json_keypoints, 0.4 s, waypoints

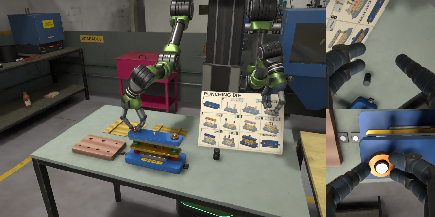R 716 -190 1045, 0 8 -100, -16 98 8, 22, tips 0 -21 145, 12 18 146, -12 18 146. L 462 342 1122, 0 0 -100, 77 64 0, 37, tips 0 27 146, 12 -27 147, -12 -27 147. Base. Camera 1512 340 1540, -82 -40 -40, -43 90 -2
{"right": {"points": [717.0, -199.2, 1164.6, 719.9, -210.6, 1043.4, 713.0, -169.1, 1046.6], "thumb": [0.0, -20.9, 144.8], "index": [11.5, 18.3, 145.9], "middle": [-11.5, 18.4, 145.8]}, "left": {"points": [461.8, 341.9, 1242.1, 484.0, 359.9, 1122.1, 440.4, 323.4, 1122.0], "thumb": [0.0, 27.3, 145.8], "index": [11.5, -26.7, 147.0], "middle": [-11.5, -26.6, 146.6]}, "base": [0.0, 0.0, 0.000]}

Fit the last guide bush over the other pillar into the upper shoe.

{"right": {"points": [714.5, -199.7, 1140.6, 715.0, -204.5, 1019.9, 710.5, -177.2, 1021.9], "thumb": [0.0, -15.9, 143.8], "index": [11.5, 13.7, 145.4], "middle": [-11.5, 13.9, 145.3]}, "left": {"points": [463.1, 341.1, 1242.0, 485.1, 359.2, 1122.1, 441.6, 322.8, 1122.0], "thumb": [0.0, 28.3, 145.7], "index": [11.5, -26.9, 147.2], "middle": [-11.5, -27.1, 146.9]}, "base": [0.2, -0.4, 0.000]}
